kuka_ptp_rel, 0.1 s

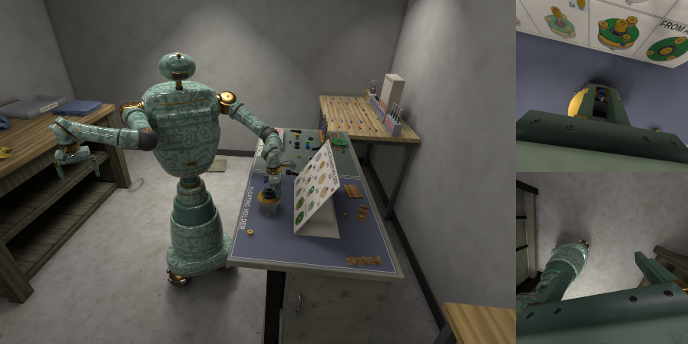R joints 92 -13 75 117 38 131 28, 320 -477 224, 0 0 -100, 0 -100 0, 110. L joints 64 34 -50 76 94 -128 -47, 574 312 88, 9 17 -98, 86 -50 -1, 23. Torso joints 383. Base. Camera 1501 -203 849, -78 34 -52, 40 92 1

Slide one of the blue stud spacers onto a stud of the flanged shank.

L: GRIP(27.8)
